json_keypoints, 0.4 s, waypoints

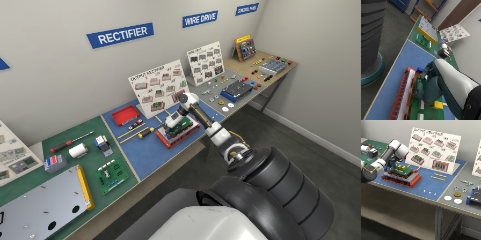R 428 -307 79, 1 9 -100, 17 98 9, 5, tips 19 32 106, 18 59 107, 7 45 63, -10 42 56, -22 42 51. Base. Head -39 48. Camera 52 -55 698, 52 -42 -75, -63 -77 0
{"arm": {"points": [427.1, -317.4, 198.7, 425.9, -318.8, 78.1, 430.1, -294.7, 80.3], "thumb": [18.5, 32.2, 105.6], "index": [18.3, 58.7, 107.4], "middle": [6.9, 44.7, 62.9], "ring": [-9.8, 42.1, 56.2], "little": [-21.7, 41.8, 50.7]}, "base": [0.0, 0.0, 0.000], "head": [-0.685, 0.838]}

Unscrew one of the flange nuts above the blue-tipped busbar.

{"arm": {"points": [426.8, -317.8, 198.8, 425.8, -321.3, 78.0, 433.3, -294.7, 80.4], "thumb": [18.5, 29.6, 105.7], "index": [17.6, 59.9, 107.4], "middle": [6.9, 44.8, 62.8], "ring": [-10.0, 42.4, 56.2], "little": [-21.1, 40.9, 51.2]}, "base": [0.2, 0.0, 0.001]}
